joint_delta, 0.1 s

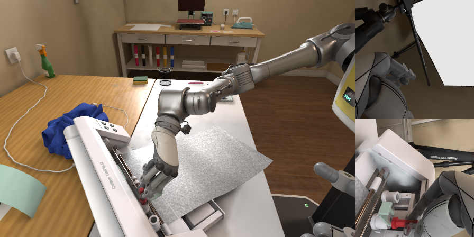R joints 70 8 -52 71 74 -44 -69, 724 255 156, 59 39 -71, -46 88 10, 0, tips 17 40 135, 18 62 136, 7 49 68, -11 46 60. L joints -37 80 13 135 -53 -43 -148, 482 411 380, 82 -55 16, -53 -84 -15, 104, tips 9 10 133, 25 -112 135, 7 -113 135, -11 -113 131. Torso joints 645. Camera 627 546 556, 6 -83 -55, -100 -8 1

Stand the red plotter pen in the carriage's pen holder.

R494498497497498505494500t502515495i501485495m500499500r500500500
